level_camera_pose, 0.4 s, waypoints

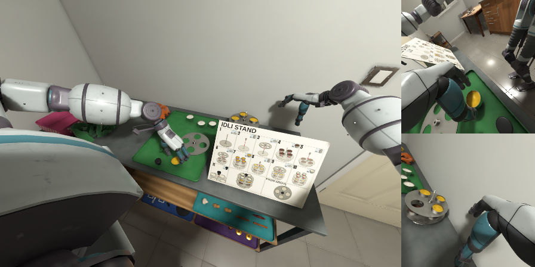R 501 436 625, -6 98 21, -27 -21 94, 119, tips 21 -14 152, 30 130 154, 6 130 154. L -129 557 418, 0 100 1, -87 0 48, 66, tips 21 -15 153, 33 -101 155, 9 -101 154. Base. Head 42 43. Camera 629, 0 69 73, 100 0 0
R625609406494598521473479594119t500500500i500500500m500500500 L468639354500600501413500548066t500500500i500500500m500500500 B500500500 E500500

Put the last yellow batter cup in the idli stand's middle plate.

L468646354500600501412500548066
